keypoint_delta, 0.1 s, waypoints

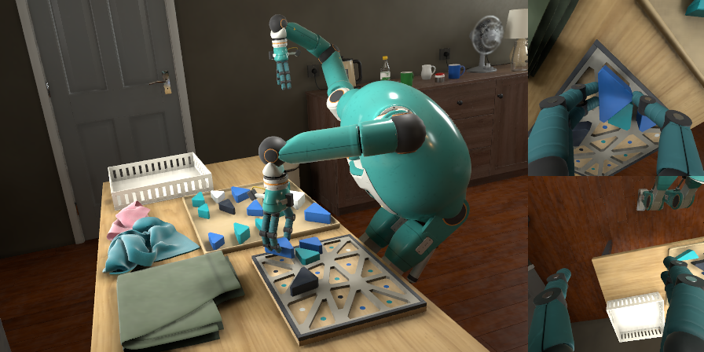R 54 267 1913, 0 100 0, 16 0 -99, 126, tips 0 -75 146, 12 74 147, -12 74 147. L -5 536 1041, -1 100 0, 55 0 83, 42, tips 0 30 145, 12 -30 147, -12 -30 147. Base. Camera 1361, -3 33 94, 100 9 0

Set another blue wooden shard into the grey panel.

R501500499i500500500m500500500 L499502501495500487509500511t500491498i500507499m500507498 B500500500
